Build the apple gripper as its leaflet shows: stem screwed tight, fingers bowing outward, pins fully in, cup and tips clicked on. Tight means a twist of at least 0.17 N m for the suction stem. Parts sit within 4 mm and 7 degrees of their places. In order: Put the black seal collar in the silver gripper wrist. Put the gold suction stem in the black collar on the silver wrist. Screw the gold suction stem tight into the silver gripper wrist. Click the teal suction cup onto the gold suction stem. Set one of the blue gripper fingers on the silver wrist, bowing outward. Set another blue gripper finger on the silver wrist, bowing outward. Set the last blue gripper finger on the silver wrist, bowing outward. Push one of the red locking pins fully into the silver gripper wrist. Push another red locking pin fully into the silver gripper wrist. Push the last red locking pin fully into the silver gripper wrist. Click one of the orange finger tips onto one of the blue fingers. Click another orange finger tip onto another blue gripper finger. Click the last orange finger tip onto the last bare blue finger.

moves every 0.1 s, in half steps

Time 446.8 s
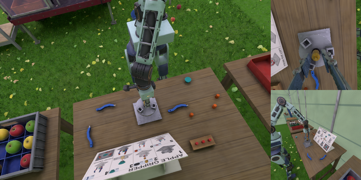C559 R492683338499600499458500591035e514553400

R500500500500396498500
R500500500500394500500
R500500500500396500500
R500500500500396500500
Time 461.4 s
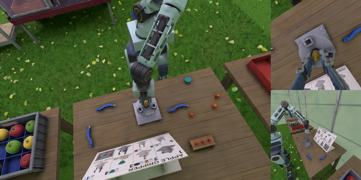C559 R492683338500600500599500489023e534563397

R500498500500582500500
R500498500500538500500
hold
hold
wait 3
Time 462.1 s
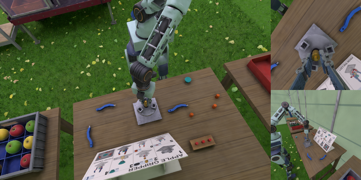C559 R493683338500600500593500463023e537566396

R500496500
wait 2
R500496500500500500515
R500496500500500500512
hold
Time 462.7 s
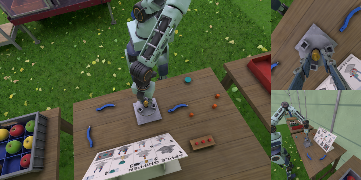C559 R493683338501600500593500463035e537565397

hold
R500502500500478500500
R500502500500436500500
R500500500500406500500
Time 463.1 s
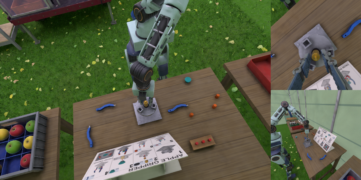C559 R493683338500600501599500484035e535564397

R500498500500396500500
R500500500500396500500e472482505
R500500500500396500500
R500500500500394500500
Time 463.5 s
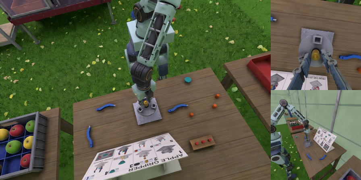C559 R493683338500600500575500566035e528559398

R500500500500396500500
R500500500500394500500
R500500500500396500500
R498498500500398500500
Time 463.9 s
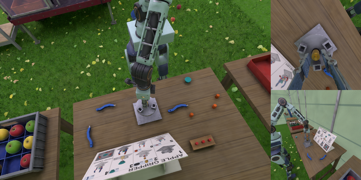C559 R492683338499600500506501600035e520556399

R500498500500398498500
R500500500500396498500
R500500500500398500500
R500500500500396500500
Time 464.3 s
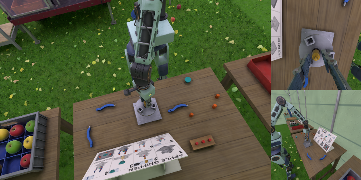C559 R492683338500600499434501575035e512553400

R500500500500396500500
R500500500500396500500
R500500500500396498500
R500500500500394498500
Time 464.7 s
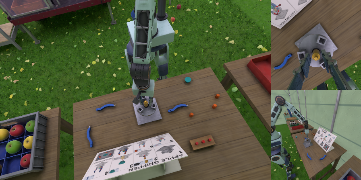C559 R493683338501600499401501515035e504552400

R498500500500396500500
R500500500500396500500
R500498500500396500500
R500498500500398500500
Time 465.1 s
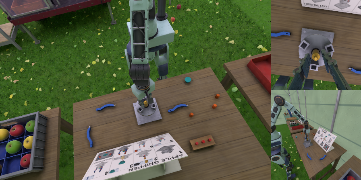C559 R492683338501600499426500433035e497551401

R500500500500398500500
R500502500500396498500
R500500500500394498500
R500500500500396500500
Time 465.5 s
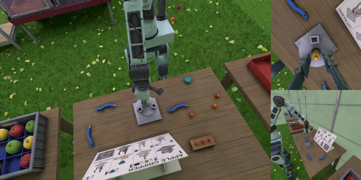C559 R492683338501600500495500400035e490552401

R500500500500398500500
R500500500500396500500e476504500
R500500500500396498500
R500500500500396498500
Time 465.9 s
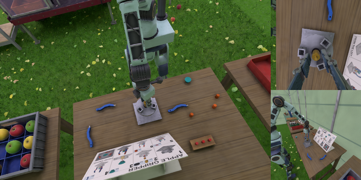C559 R492683338501600501567500426035e484553401

R498500500500396500500
R500500500500420500500
R502500500500460500500
hold
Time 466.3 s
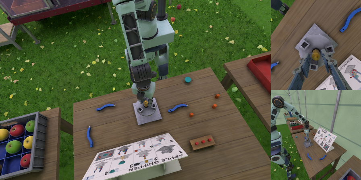C559 R492683338500600501593501464035e479554401

R500500500
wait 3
R500502500
hold
hold
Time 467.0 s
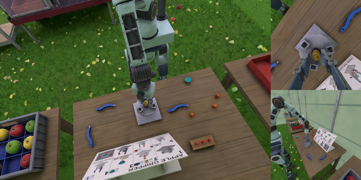C559 R492683338500600501593501464035e479554401

hold
R500502500
R500504500500500500465
hold
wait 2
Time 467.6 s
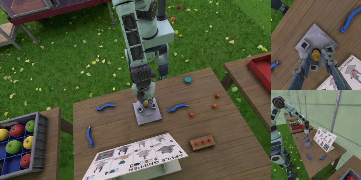C559 R492683338500600501593501464035e479554400

hold
hold
hold
hold
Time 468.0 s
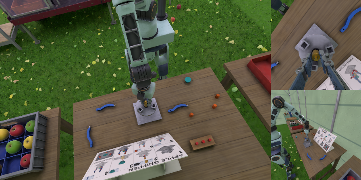C559 R492683338500600501593501464023e479554400

R500500500500506500500
R500500502500544500500
R500500502500584500500
R500500502500602500500
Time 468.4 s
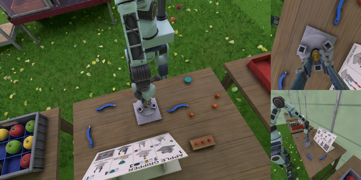C559 R492683338501600501571500429023e482553400

R500500502500602500500
R500500502500604500500
R500500502500604502500
R500500502502606502500
